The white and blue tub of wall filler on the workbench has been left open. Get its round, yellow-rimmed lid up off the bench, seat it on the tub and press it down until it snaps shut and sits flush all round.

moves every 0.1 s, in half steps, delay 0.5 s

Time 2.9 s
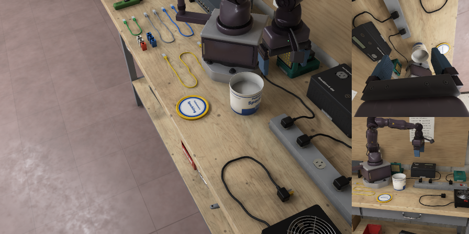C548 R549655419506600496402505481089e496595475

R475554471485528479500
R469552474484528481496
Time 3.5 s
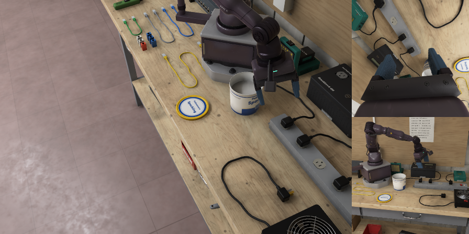C548 R545675408527593475405529507073e488602474

R444540499488526488500
R457528505492518493500
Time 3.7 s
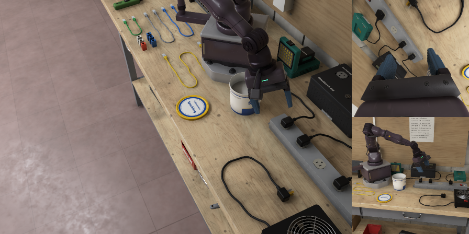C548 R541680405529590467408536515068e486604475

R466520505493514496500
R470518507495514497500
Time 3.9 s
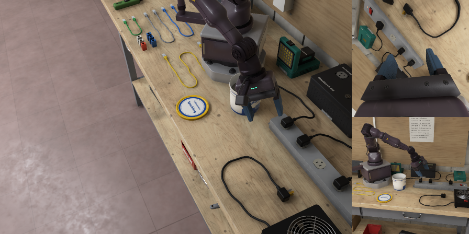C548 R536684404530587460411540521068e484604476

R470522510496512495493
R454526519495518492500
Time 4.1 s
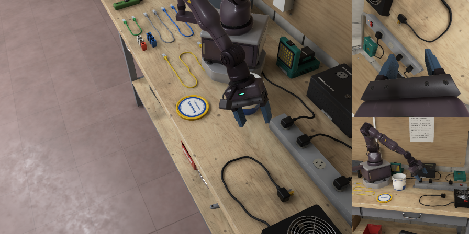C548 R530689404530583453416546528063e485602478

R432532531492526490494
R420536547493530489500
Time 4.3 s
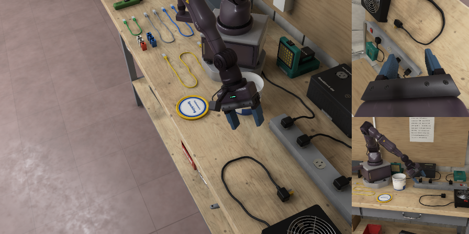C548 R526691405528581449418548531063e487600478

R421538560497530486495
R430536572500528484500
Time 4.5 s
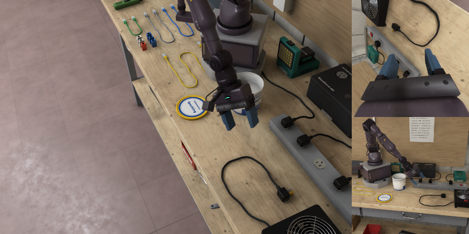C548 R523694406527580447421550534056e494596476

R441534581505526484494
R452532590510524483500
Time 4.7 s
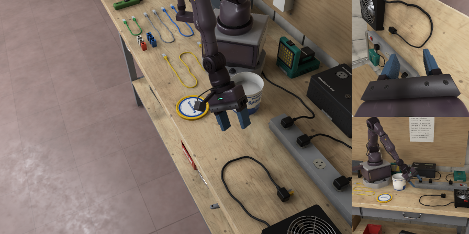C548 R514698410525577441428555542050e500594474

R461528595513522482495
R469524601518520483500
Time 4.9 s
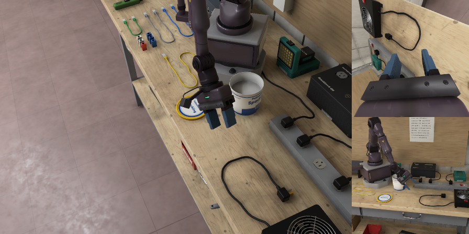C548 R506702417522575438436560549045e497595474

R475524602520520482500
R485530587518516485500
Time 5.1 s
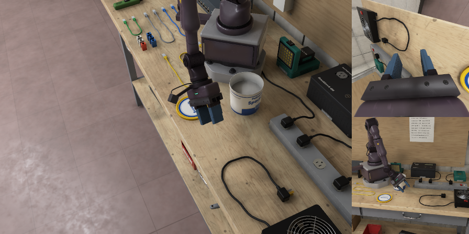C548 R500705427521575437445562556039e492596477

R495538562515512490500
R503536534510506495500
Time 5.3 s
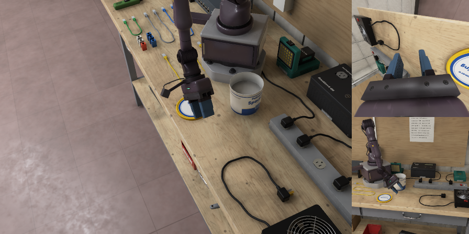C548 R496708437521577439454562563034e488597481

R505528515504502498497
R502516504502500501497
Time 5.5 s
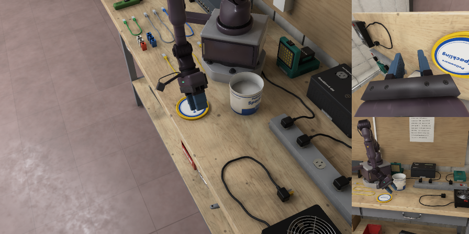C548 R494710446522579443461561569034e484597485

R500506500
R500502500
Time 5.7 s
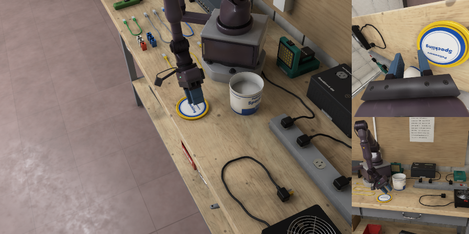C548 R493715454522582447468558575034e481600487

hold
hold
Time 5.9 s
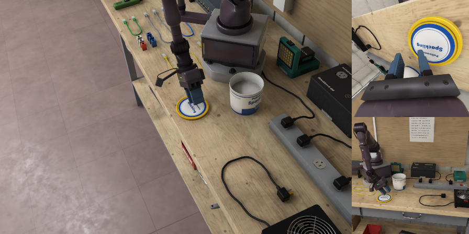C548 R494717455523582447468558575031e479603485

hold
R500502500
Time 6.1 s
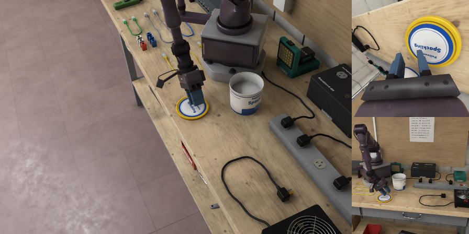C548 R494718455522582448468557576031e479603485

R500506500
R499512502
R496516502
R493514500
R488510497
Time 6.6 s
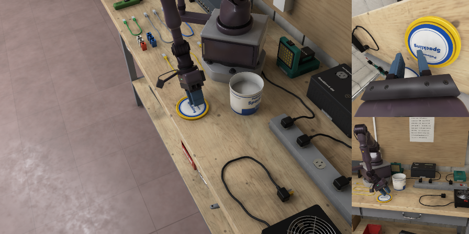C548 R494718455522582448468557576031e479603485

R481504493
R474502489
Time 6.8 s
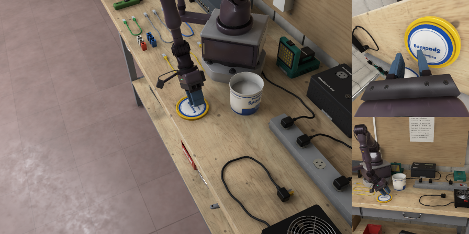C548 R494719455522582448468557576031e478605484

R470502488
R470502488e489506514
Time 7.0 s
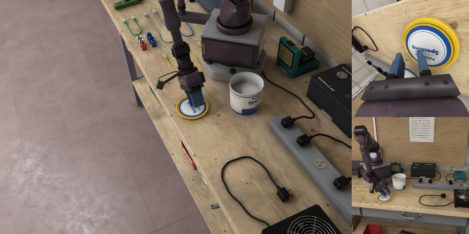C548 R493721455522582448468557576031e477606483

R472502488
R471502490
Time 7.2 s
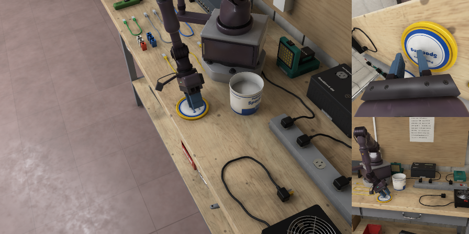C548 R491722455523582448468557576031e476607484

R471502487
R470502488
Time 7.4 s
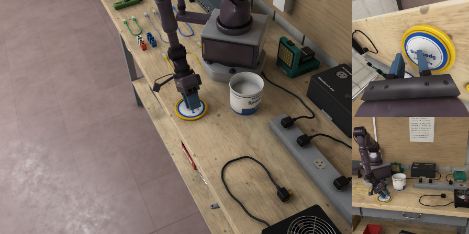C548 R489722454523582448468557576031e476607485

R471502490
R475502492
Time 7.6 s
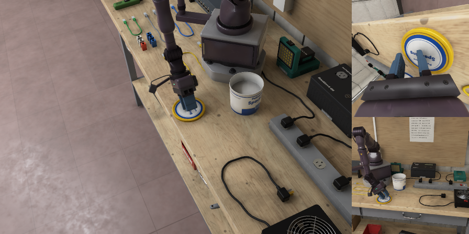C548 R486722452522582448468557576031e475607487

R482502491
R487502494
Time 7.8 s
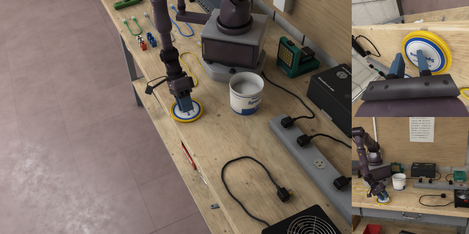C548 R483722451523582448468557576031e474607487

hold
hold
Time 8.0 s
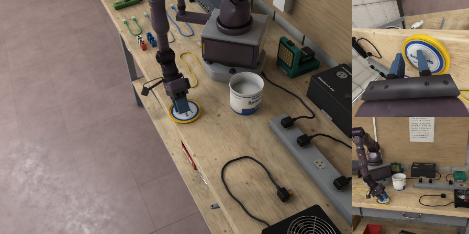C548 R479722450523582448468557576031e474608487

R501502498498500499500
hold
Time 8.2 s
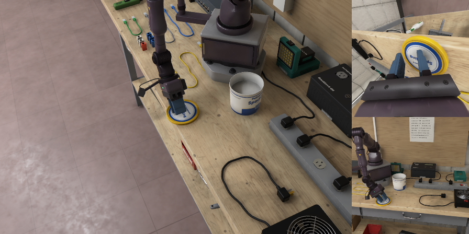C548 R477722449523582448468557576031e474608487

hold
R503496499
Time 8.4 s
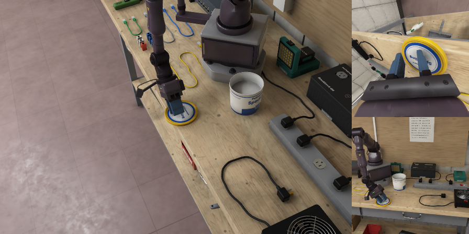C548 R476722449522582448468557576031e474608486

R507492500
R521490504
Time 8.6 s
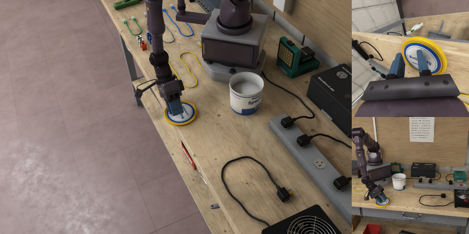C548 R476722449522582448468557576031e474608486

R535494507
R541500509
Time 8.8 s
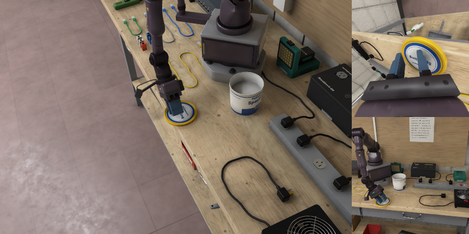C548 R476722449523582447468557575031e474608487

R540504508
R526508504
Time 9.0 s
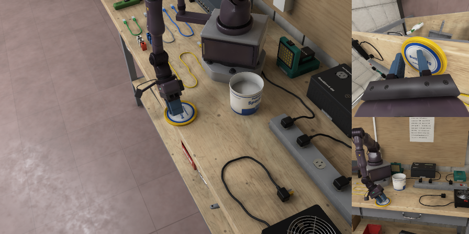C548 R476721449523582447468557575031e474607487

R507510500
R492508498
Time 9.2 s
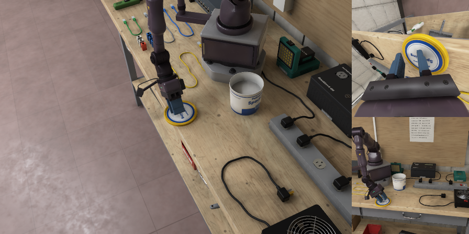C548 R479720449523582447468557575031e475606487

R484504495
R476504493
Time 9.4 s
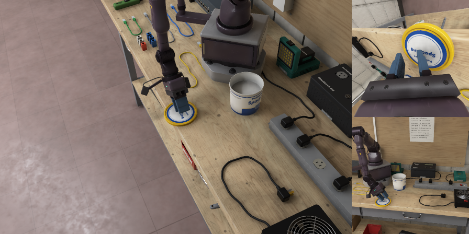C548 R483720450523582447468557575031e475606487

R473504491
R477504491
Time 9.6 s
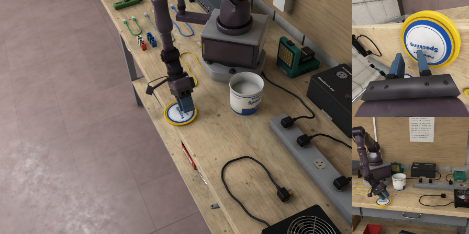C548 R485721451523582447468557575031e475607486

R484504492
hold
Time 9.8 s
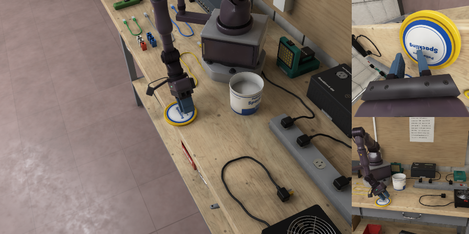C548 R484722450523582447468558575030e474607486

hold
hold
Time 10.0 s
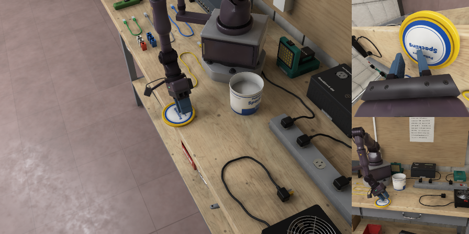C548 R482722449523582447468557575030e474608487

R499498497
R498494499
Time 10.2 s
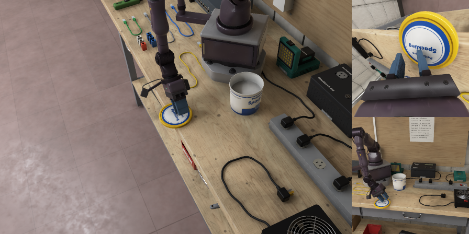C548 R480722449523582447468557575030e474608486

R497488501498498499500
R492482502495496497500
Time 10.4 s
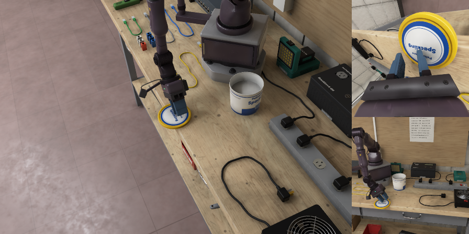C548 R479722448523582447468557575030e474608486

R481486505487492490500
R471492508480488483500
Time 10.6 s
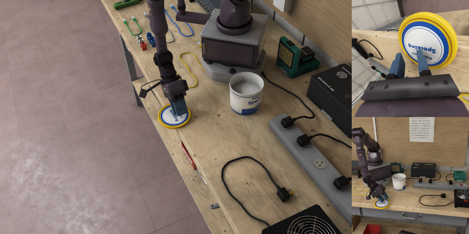C548 R479722448523582447468557576031e474608486

R467498512476484481500
R466500514476482481500
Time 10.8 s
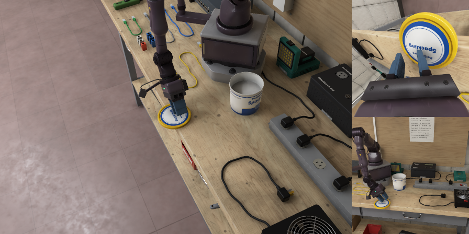C548 R479720448523582447468558575031e475607487

R465498516476482481500
R465498516476484481500
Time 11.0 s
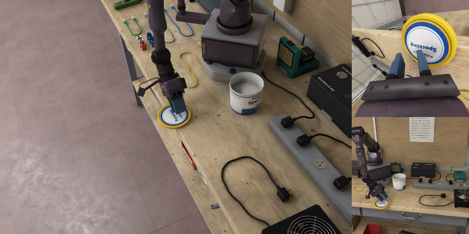C548 R476719449529577443468564570031e474607488

R463498515476484481500
R463498515477484479500
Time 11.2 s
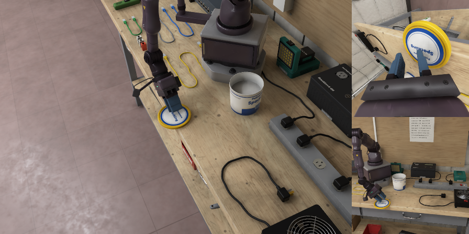C548 R474718450536571440468570564031e470611490

R463498515476484478500
R465500516475484480500e480566506
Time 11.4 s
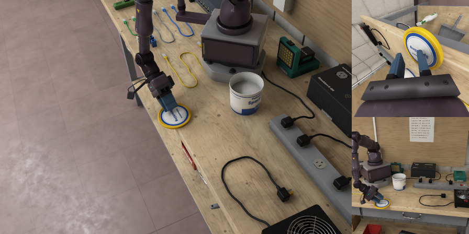C548 R469718452547561436470579553031e467615492

R468502514476482481500e483570501
R472504511476482481500e487574499
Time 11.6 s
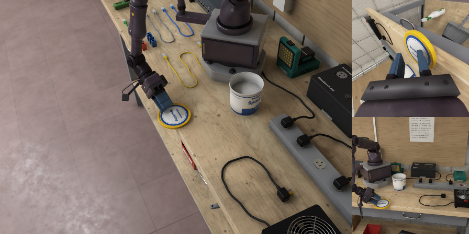C548 R465718454555551434473586544031e464621494

R482512510475484480500e492582498
R493522508475484480500
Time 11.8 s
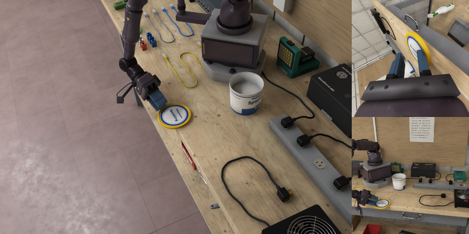C548 R462718455561543434477590537031e461628496

R502530504476484481500
R509534501480486483500
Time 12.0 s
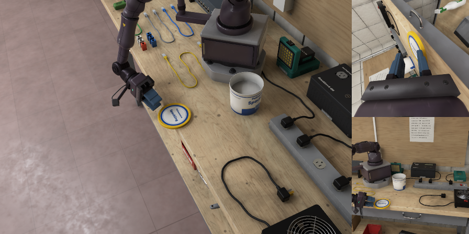C548 R458718457569533435481594527031e459635496

R510526499485490486500
R506516501491494492500
